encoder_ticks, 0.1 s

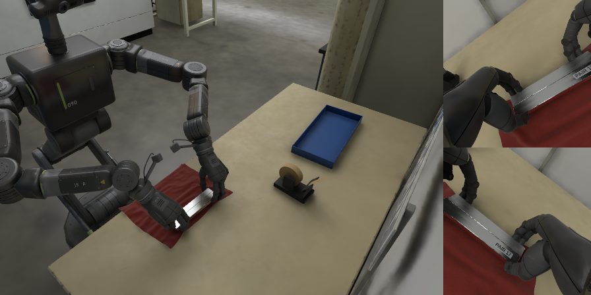R joints 82 28 -82 78 55 -54 52, 649 -82 826, 1 18 -98, 99 14 3, 38, tips 15 17 125, 23 72 125, 5 69 126, -10 43 56, -22 42 51. L joints 86 26 -89 75 58 -52 55, 656 67 829, 1 -17 -98, -99 13 -3, 38, tips 15 -20 124, 24 -73 126, 7 -72 125, -10 -43 56, -22 -42 50. Torso joints 223. Base. Camera 1103 -429 1592, -48 60 -64, 78 63 0
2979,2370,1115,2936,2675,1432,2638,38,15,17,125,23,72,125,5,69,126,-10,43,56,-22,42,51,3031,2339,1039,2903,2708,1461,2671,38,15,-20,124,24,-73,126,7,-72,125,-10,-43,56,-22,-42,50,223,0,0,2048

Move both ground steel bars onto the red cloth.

2983,2356,1119,2897,2700,1444,2596,24,16,57,112,22,52,120,5,49,118,-10,44,56,-21,42,51,3031,2328,1042,2882,2706,1461,2673,23,17,-58,111,22,-53,120,6,-52,118,-10,-43,56,-22,-42,50,224,0,0,2048
